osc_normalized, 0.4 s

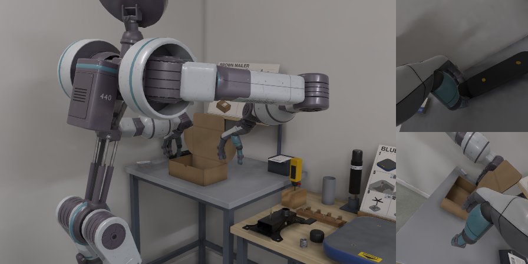R 639 60 139, 0 -1 -100, 4 100 -1, 90, tips 21 3 154, 30 113 155, 6 113 154. L 761 594 30, 8 0 -100, 1 -100 0, 48, tips 23 -23 153, 31 -90 154, 6 -92 154. Base. Camera -732 -1121 637, 69 70 -21, 71 -70 0

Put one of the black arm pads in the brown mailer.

[0.000, 0.000, 0.000, 0.000, 0.000, 0.000, -0.51, 0.000, 0.000, 0.000, 0.000, 0.000, 0.000, 0.000, 0.000, 0.000, 0.000, 0.000, 0.000, 0.000, 0.000, 0.000, -0.20, -0.004, 0.087, 0.001, -0.005, -0.098, -0.003, 0.000, -0.066, 0.000, 0.000, 0.000, 0.000]
